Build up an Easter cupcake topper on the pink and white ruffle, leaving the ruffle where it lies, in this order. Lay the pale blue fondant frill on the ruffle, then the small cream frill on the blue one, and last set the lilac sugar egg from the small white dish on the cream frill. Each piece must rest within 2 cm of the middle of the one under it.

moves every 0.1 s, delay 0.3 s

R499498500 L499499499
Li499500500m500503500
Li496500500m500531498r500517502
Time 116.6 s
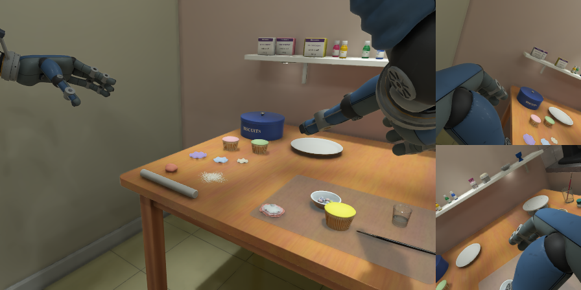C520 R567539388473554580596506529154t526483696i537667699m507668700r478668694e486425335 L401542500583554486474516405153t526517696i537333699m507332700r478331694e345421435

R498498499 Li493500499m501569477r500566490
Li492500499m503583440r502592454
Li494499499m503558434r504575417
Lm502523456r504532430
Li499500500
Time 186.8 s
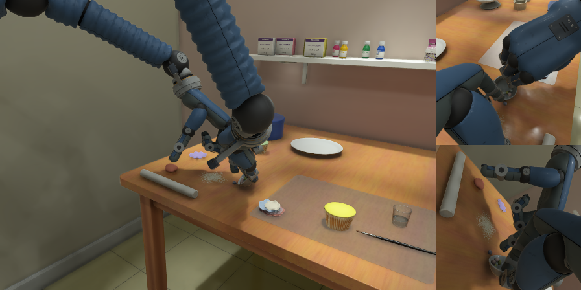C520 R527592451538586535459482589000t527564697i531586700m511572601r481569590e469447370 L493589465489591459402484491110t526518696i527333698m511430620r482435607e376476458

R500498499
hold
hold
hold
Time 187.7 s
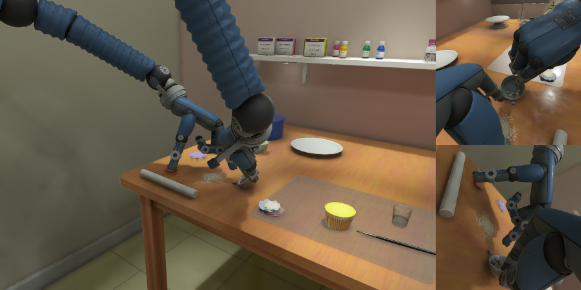C520 R527592451538586535459482589000t527564697i531586700m511572601r481569590e469447370 L492592469501591457401497490110t526518696i527333698m511430620r482435607e369480465

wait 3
R499497498503505502500 Lt500498501i500501501
R499496497505510504500 Lt500490502i499509502
R501496495508515506500 Lt500487502i499512502
R504496493509516506500 Lt500487501i500510500
R508498490509517506500 Li500502498
R512499489508517506500 Li500501497
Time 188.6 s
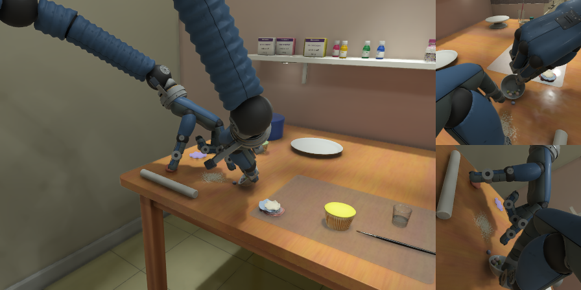C520 R527591451538586535467477592000t527564697i531586700m511572601r481569590e469447370 L492592469501590457400497490099t526512697i527345701m511430620r482435607e369480465

R515500488508517507500 Li500507499
R517499486509517507500 Lt500496498i500511500
R519499484509517506500 Lt500490499i500513500
R521500484509517506500 Lt500488500i500512500
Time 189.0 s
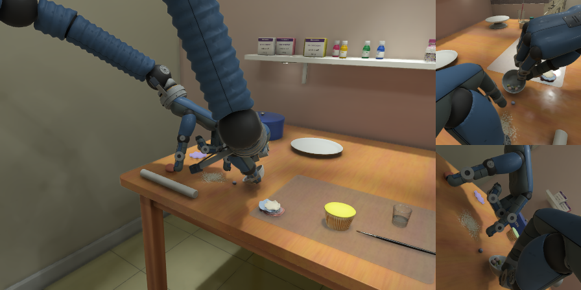C520 R530591447539585536490465593000t527564697i531586700m511572601r481569590e471448370 L492592469501590457401497490084t527501699i526352700m511430620r482435607e369480465

R523501484508517506500 Lt500488500i500512500
R524501483508517507500 Lt500488500i500512496
R524501482509517506500 Lt500489500i502512489
R524500483509517506500 Lt500490500i504512480
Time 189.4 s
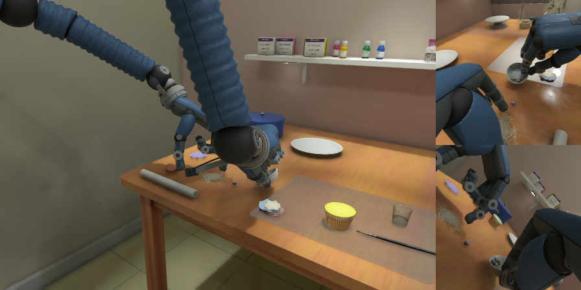C520 R538591442539584538515454587000t527564697i531586700m511572601r481569590e476450368 L492592469501591458401497490065t527490698i527369700m511430620r482435607e369480465

R524502483509517506500 Lt500490494i503510484
R524502484508517506500 Lt501490488i501503492
R523502485508517506500 Lt502491484i500503498
R522502486508517506500 Lt501496491
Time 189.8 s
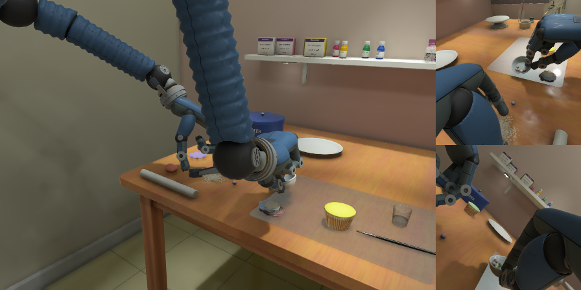C520 R547592436540583539538446576000t527564697i531586700m511572601r481569590e483453366 L492592469501591458401497490041t527476698i530387683m511430620r482435607e369480465

R520503487509517506500 Lt501496491
R519504488509517507500 Lt501496494i500501500
R517503490509517506500
R514503492508517506500 Lt500496498
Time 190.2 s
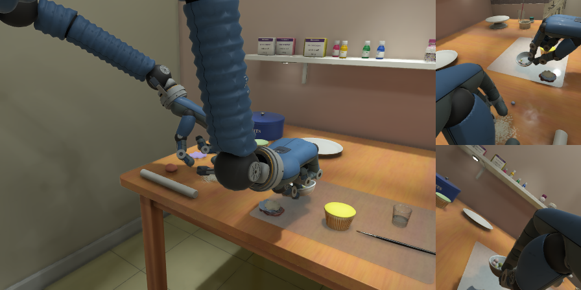C520 R557594430541582539558443559000t527564697i531586700m511572601r481569590e489456364 L492592469501591458401497490029t529465682i531391678m511430620r482435607e369480465

R510504494508517506500 Lt500500501
R507505496508517506500 Lt500499501i500503499m500500498r500500498
R504505498508516506500 Lt500499499i500501500m499500500r500500499
R501505500507513505500 Lt500499499i500502500m499500500
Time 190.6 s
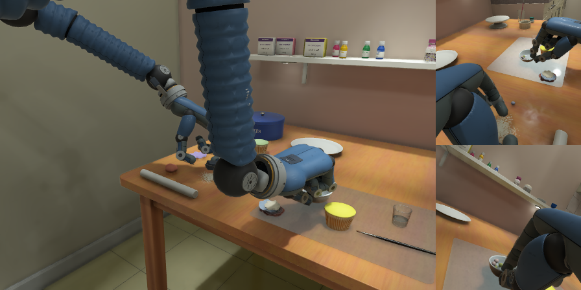C520 R563596426543581539574443537000t527564697i531586700m511572601r481569590e493459363 L492592469501591458401497490023t529460676i531391678m511430620r482435607e369480465

R500502501504508503500 Lt501496498i501505499m500500496r500499497
Lt500499500i500499500m500500501r500500501
Lm500500502
hold
